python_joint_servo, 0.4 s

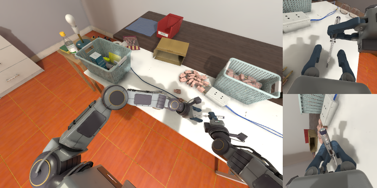R joints 141 9 5 113 -10 33 -136, 533 -182 86, 87 19 -45, -30 -51 -81, 6. L joints 104 2 48 71 -14 -6 116, 513 -132 65, 34 -86 -38, -93 -37 0, 42. Torso joints 252. Base. Camera 215 37 559, 42 28 -87, 55 -83 0
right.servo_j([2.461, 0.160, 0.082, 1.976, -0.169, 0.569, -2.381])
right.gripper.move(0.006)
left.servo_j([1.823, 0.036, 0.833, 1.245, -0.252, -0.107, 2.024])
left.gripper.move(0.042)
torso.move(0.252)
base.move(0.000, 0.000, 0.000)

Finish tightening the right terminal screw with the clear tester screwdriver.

right.servo_j([2.493, 0.114, 0.157, 1.961, 0.058, 0.433, -2.094])
right.gripper.move(0.000)
left.servo_j([1.876, 0.131, 0.810, 1.390, -0.274, -0.076, 1.993])
